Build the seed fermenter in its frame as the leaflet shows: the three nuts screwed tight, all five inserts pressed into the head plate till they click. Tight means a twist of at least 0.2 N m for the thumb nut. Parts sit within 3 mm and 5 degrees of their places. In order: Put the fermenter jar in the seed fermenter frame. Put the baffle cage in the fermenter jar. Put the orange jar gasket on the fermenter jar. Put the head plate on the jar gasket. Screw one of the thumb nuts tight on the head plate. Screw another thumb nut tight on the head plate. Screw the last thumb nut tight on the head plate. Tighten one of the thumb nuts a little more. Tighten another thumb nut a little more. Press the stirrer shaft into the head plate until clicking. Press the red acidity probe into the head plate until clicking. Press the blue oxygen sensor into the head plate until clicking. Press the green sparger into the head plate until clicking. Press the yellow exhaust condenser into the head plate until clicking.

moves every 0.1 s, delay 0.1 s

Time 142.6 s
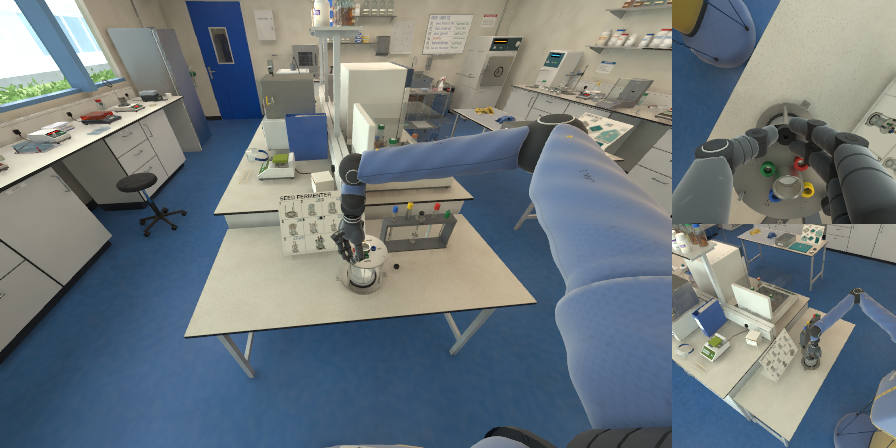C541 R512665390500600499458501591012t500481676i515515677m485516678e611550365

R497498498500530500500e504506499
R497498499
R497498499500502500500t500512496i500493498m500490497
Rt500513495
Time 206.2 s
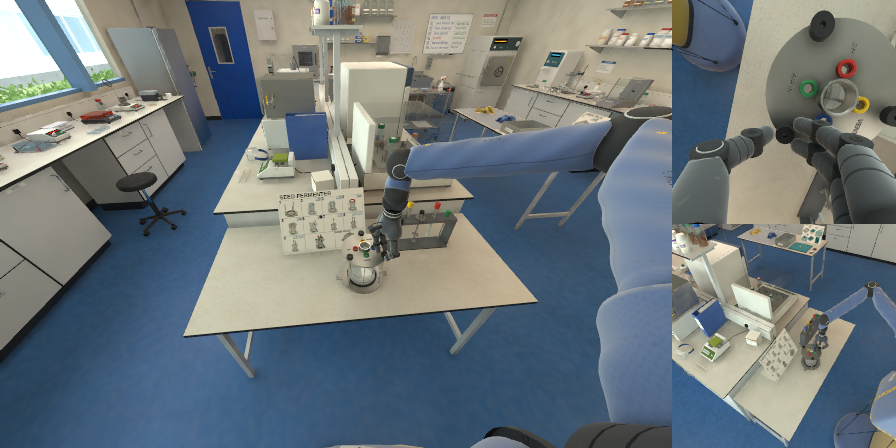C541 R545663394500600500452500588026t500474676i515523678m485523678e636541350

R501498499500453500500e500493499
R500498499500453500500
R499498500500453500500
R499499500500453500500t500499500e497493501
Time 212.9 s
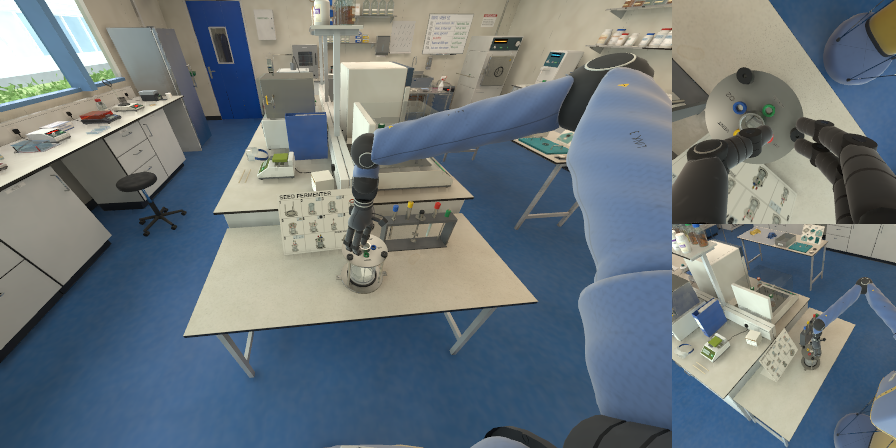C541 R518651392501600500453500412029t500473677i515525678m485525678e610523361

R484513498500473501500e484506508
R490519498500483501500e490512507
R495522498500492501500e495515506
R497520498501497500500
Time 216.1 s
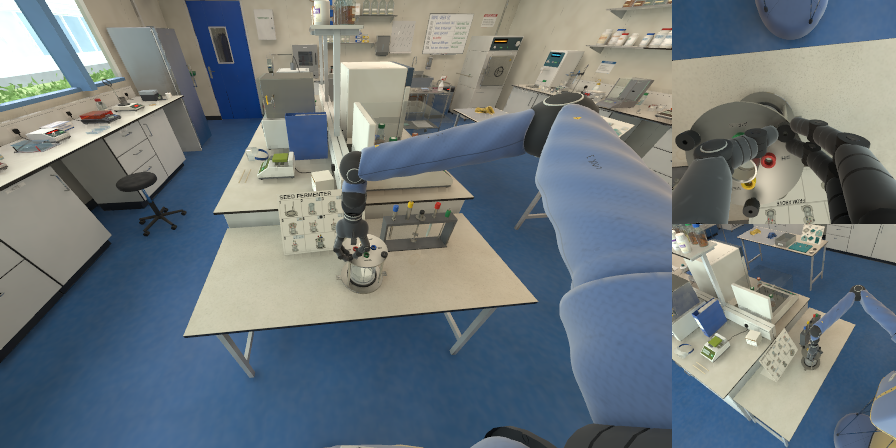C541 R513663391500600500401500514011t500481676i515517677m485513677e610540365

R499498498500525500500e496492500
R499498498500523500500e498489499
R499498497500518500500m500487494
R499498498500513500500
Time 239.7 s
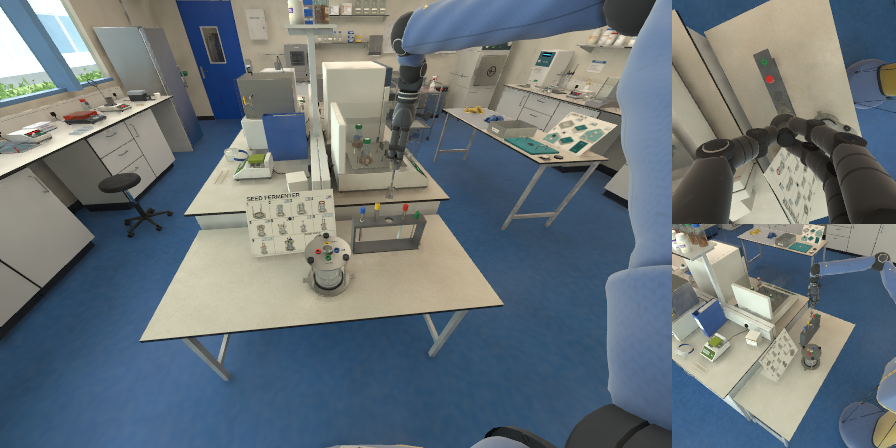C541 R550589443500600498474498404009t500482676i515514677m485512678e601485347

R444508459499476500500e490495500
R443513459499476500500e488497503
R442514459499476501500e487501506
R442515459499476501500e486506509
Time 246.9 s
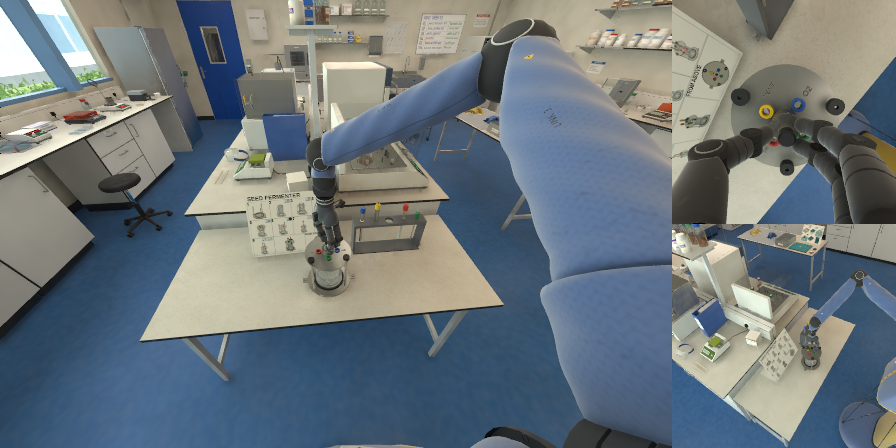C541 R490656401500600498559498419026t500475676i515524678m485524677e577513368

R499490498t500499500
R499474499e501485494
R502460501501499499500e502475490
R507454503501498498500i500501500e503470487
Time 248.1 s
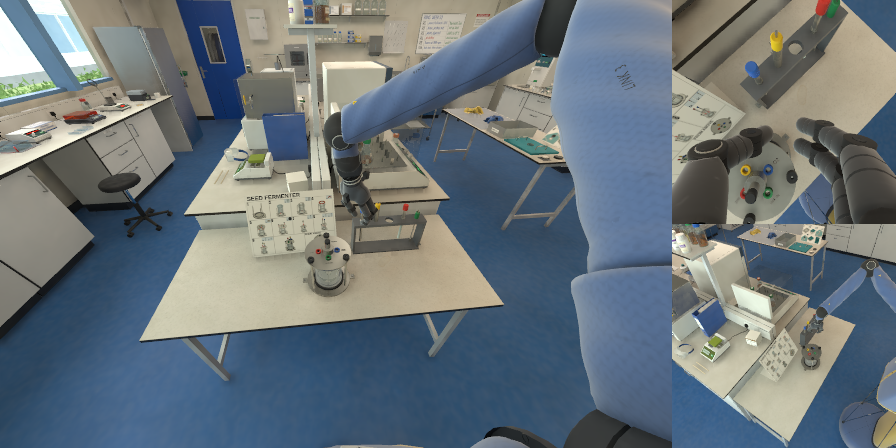C541 R527635417524593528577499436028t500474676i515525678m485524678e592496357

R563500523517488488500
R562499523517488489500
R557500523516489490500e545517489
R551502522515490492500e552528489
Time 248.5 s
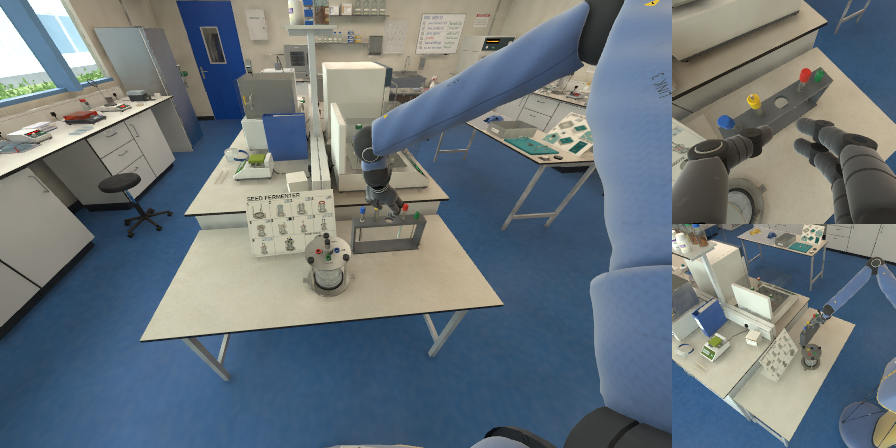C541 R553635428530580552587500450028t500474676i515525678m485524678e609499352

R541507521512492494500e549536492
R528510519508495496500e543543495
R518514518505498498500e535549499
R513517518503499499500e528547500
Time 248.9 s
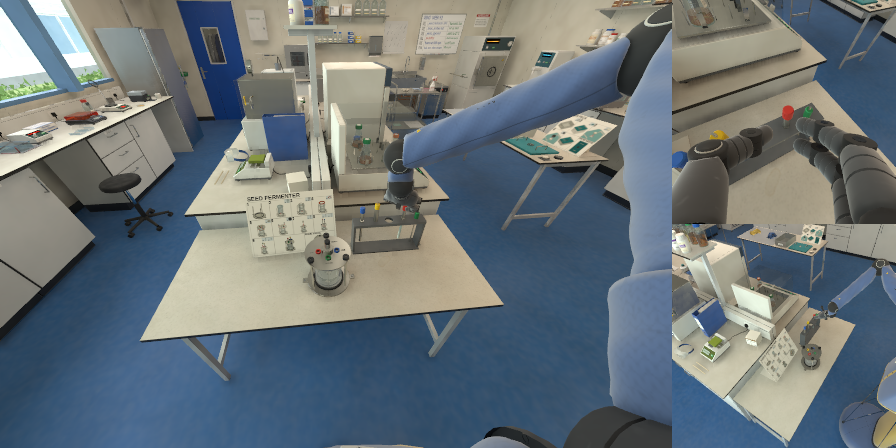C541 R568638438530570565591499459028t500474676i515525678m485524678e625515350

R510518518e522542500
R508519518e519541500
R508518517e517541500
R508517516e513532499
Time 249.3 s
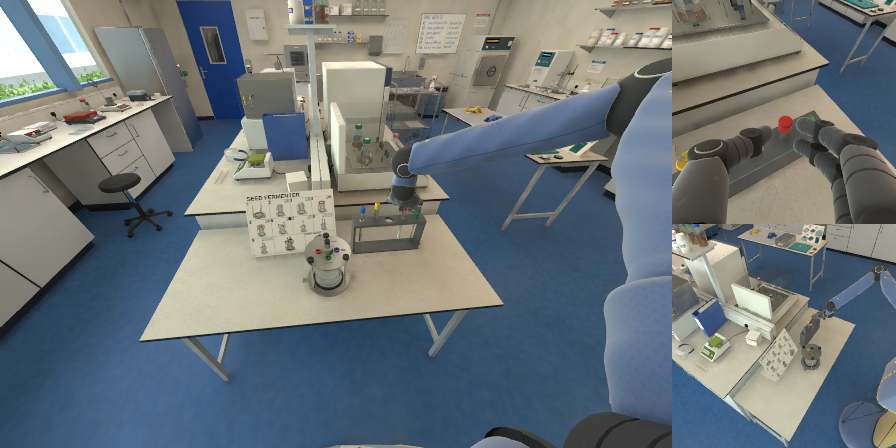C541 R573646446530569566591499459028t500474676i515525678m485524678e633530351

R505512511e507521500
R501504505
hold
hold
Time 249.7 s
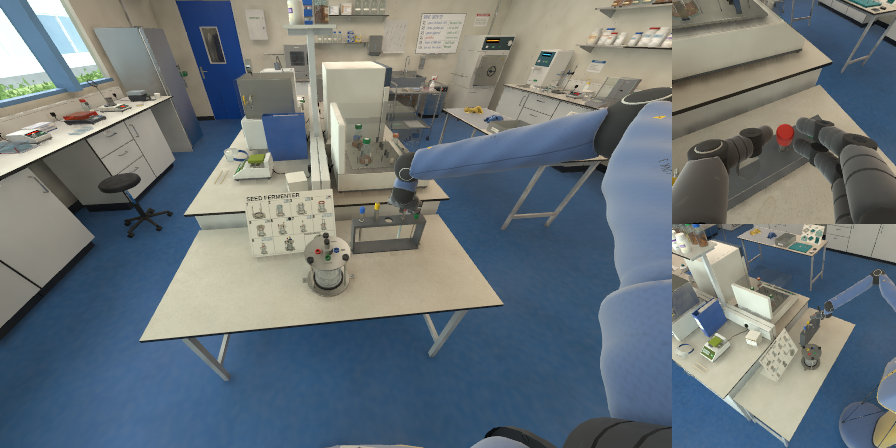C541 R575650450530569566591500459028t500474676i515525678m485524678e634535350

hold
hold
R499500499t500505500i500495500m500494500
R499500500
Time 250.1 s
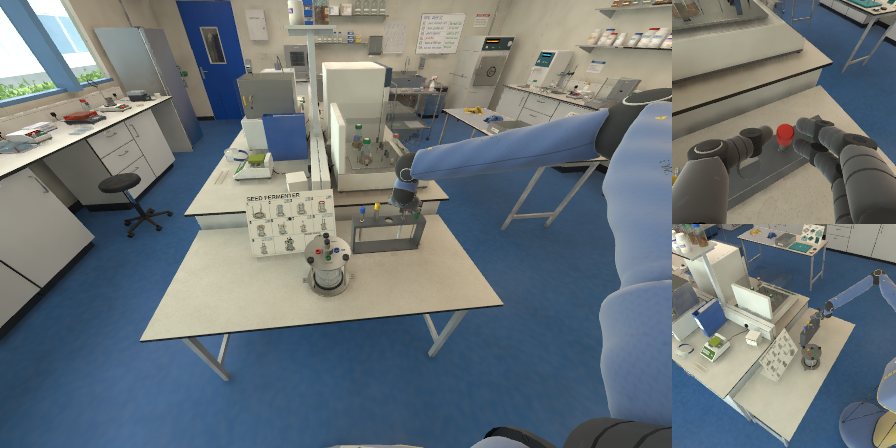C541 R575650450530569566591500459027t500474676i515525678m485524678e634535351

Rt500505500i500495500m500494500
R499499499t500505500i500495500m500494500
Rt500499500i500495500m500499499
Rt500501500i500499500m500497499
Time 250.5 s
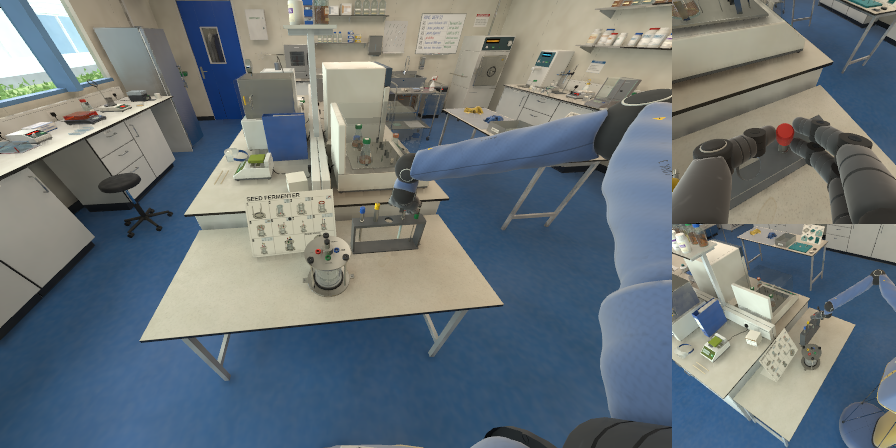C541 R575651451530569566591500459017t500479677i515519678m485519679e634535351

R499500499t500505498i500498499m500495498
Rt500509497i500496498m500493498
Rt500510496i500494497m500492497
hold
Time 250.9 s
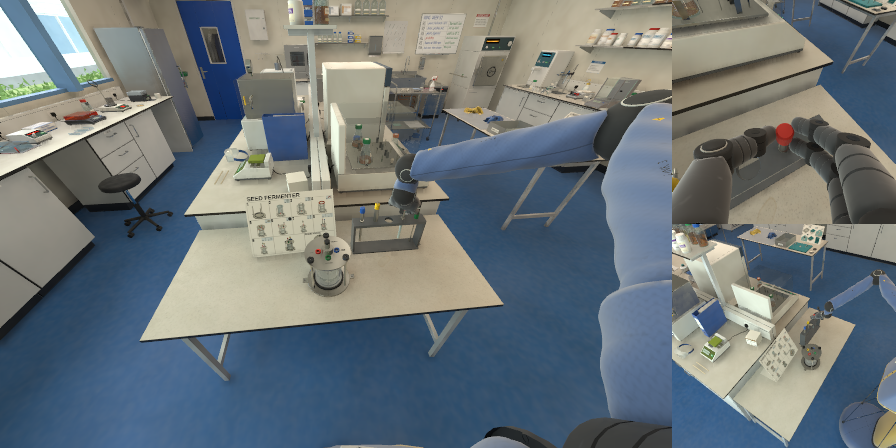C541 R575651451530569566591500459016t500480676i515518678m485518678e634536351

R499496499i500494498
R499482499
R499465499
R499452498
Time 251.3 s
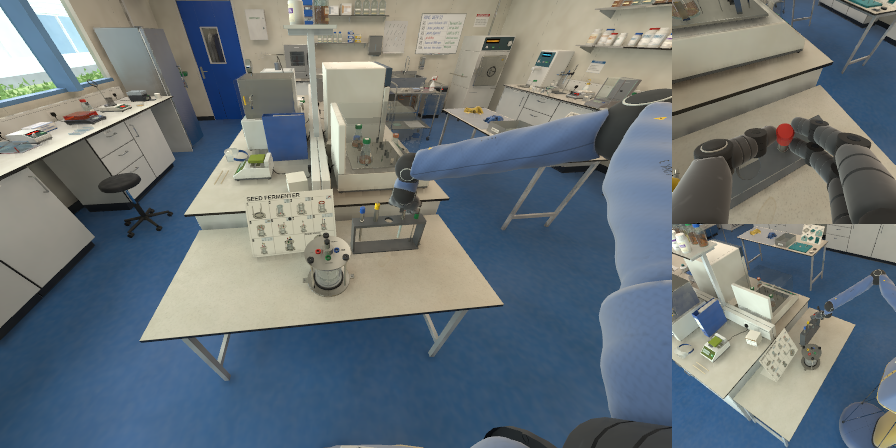C541 R575647451530569566591500459015t500480676i515518678m485518678e635532349

R498448498e504477491
R498447499e502474491
R498448499
R497447498
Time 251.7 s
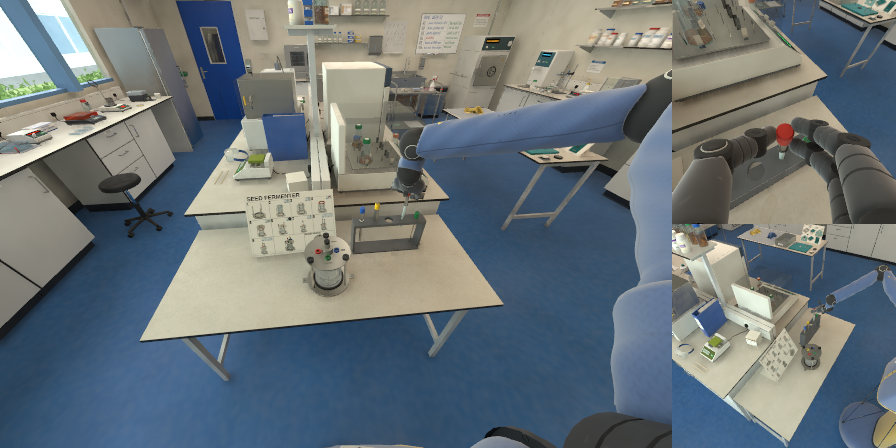C541 R575626451529569566591500460015t500480676i515518678m485518678e637522345

R494449496
R484452491
R472459485e482472502
R456470477e464461508
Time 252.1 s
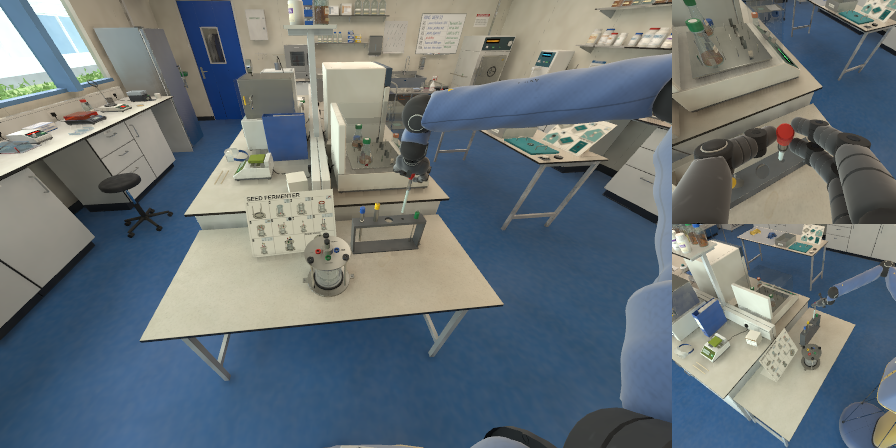C541 R571607448529569566591500460015t500480676i515518678m485518678e634511343

R444481470499500499500e454463513
R438490467e452473517
R438495466498501500500e450483520
R439497466e448484519
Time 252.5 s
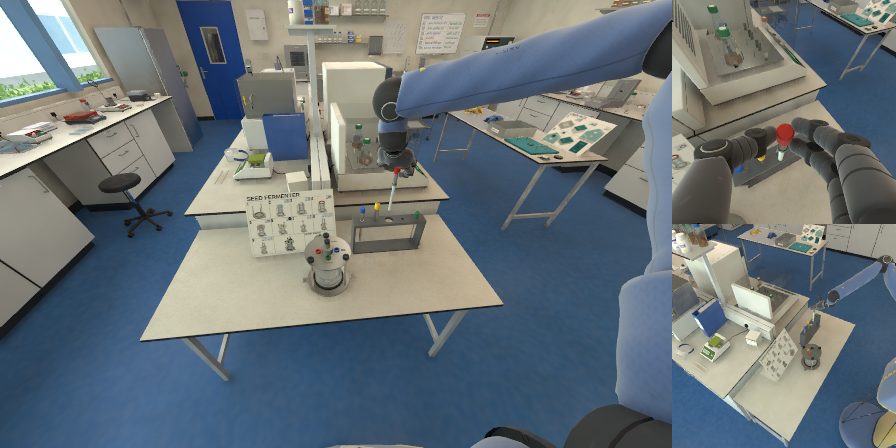C541 R549600437529569566592500460015t500480676i515518678m485518678e615498349

R438497465e441478515
R437496465498500500500e437472509
R437495465e435472505
R437495466e435474502
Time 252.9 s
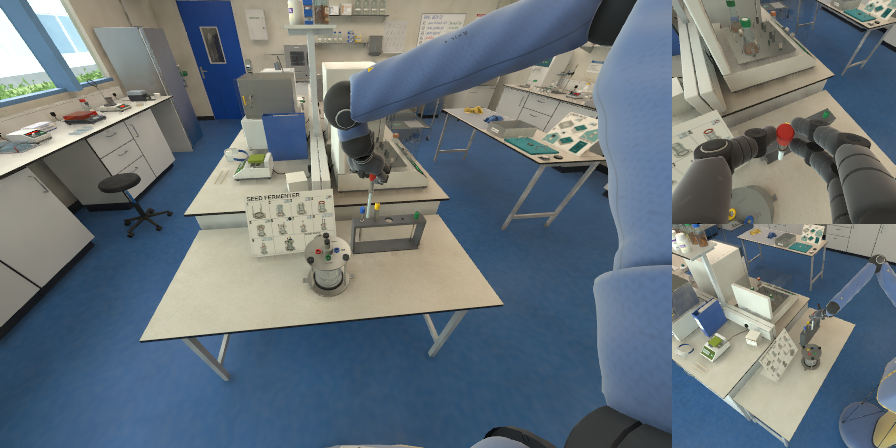C541 R524598422529570565592500460015t500480676i515518678m485518678e588486352

R438496466499500501500e435478500
R438496466498500501500e436481497
R440497466e436483494
R444504469e431478486
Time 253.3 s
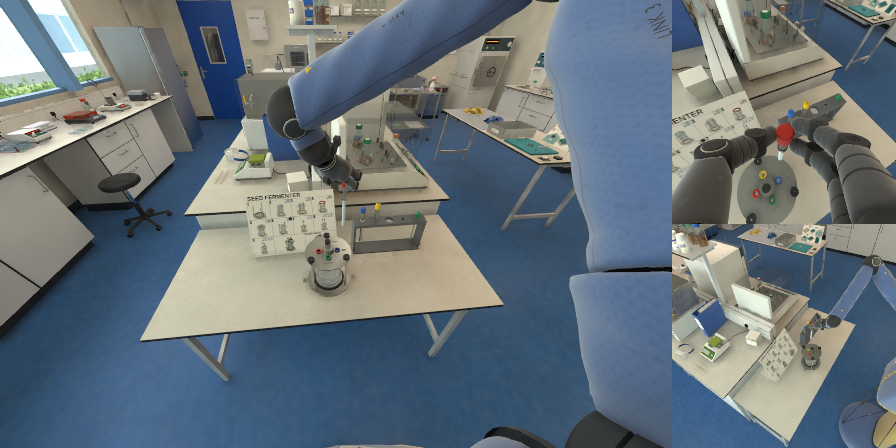C541 R499597409528571564592500460015t500480676i515518678m485518678e560477351

R451513473499500501500e427474477
R464524480e433479476
R477533486e451498490
R490534493e474514506
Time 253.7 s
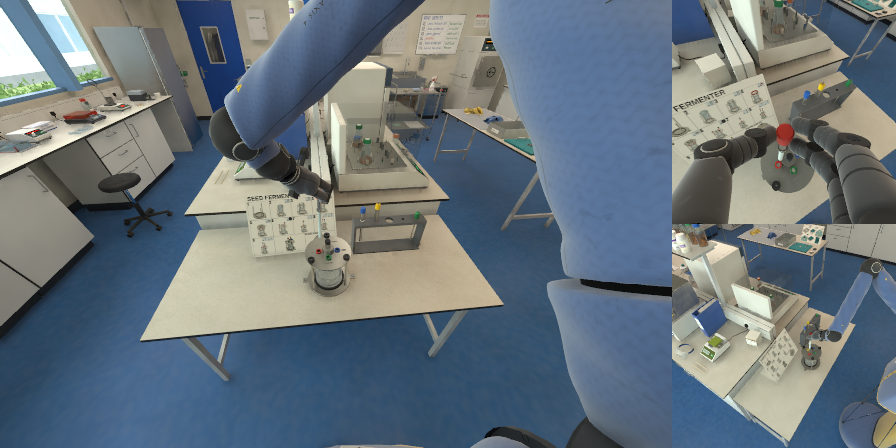C541 R482605400529572564591500459015t500480676i515518678m485518678e532469343

R498529498e488519513
R501517500e496513510
R500505499
hold
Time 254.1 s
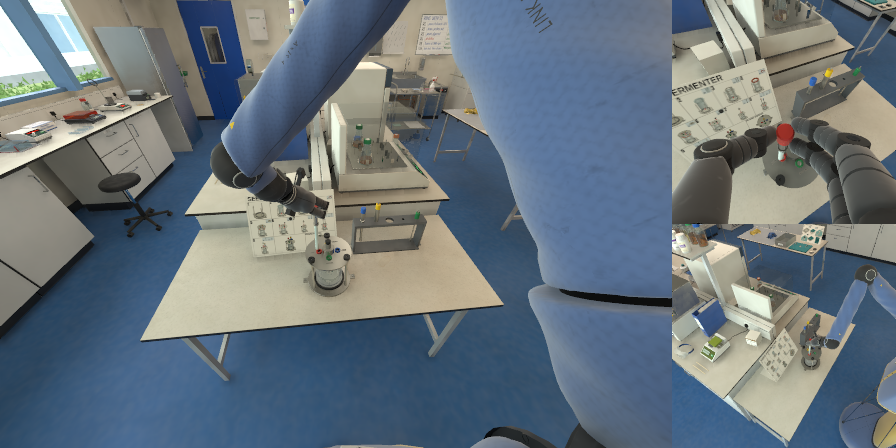C541 R481616399528572563591500459015t500480676i515518678m485518678e528474345

hold
hold
hold
R499500500
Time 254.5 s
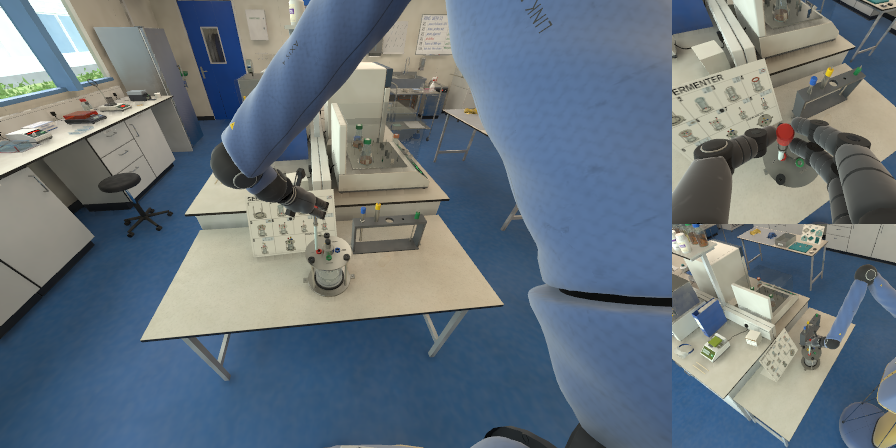C541 R480615399528572563591500460015t500480676i515518678m485518678e529474346

hold
R499499499
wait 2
R500499498500500499500
R501501498500500498500
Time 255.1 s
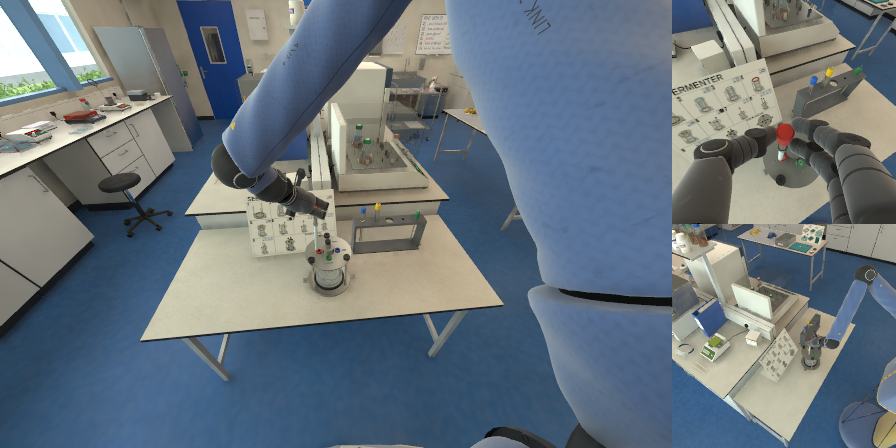C541 R480616399528572563591500460015t500480676i515518678m485518678e529474346

R501503498501500497500
R500504498
R499504498
R499504498
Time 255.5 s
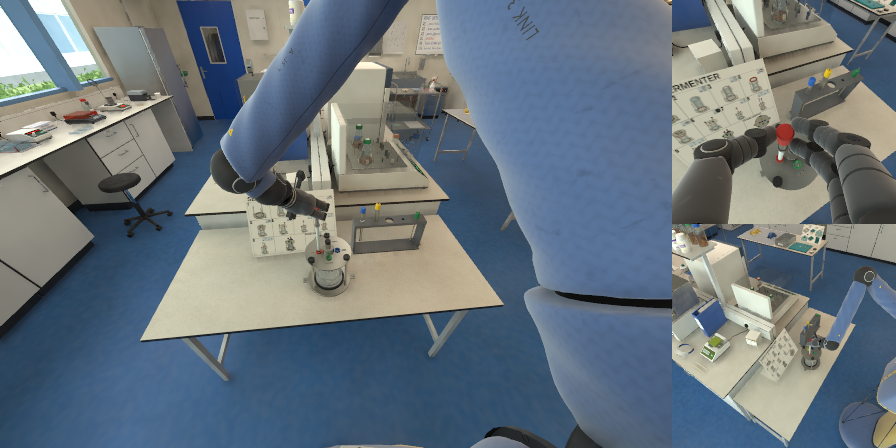C541 R481617399530571564591498460015t500480676i515518678m485518678e526476346

R500504498
R499504499
R499503499
hold
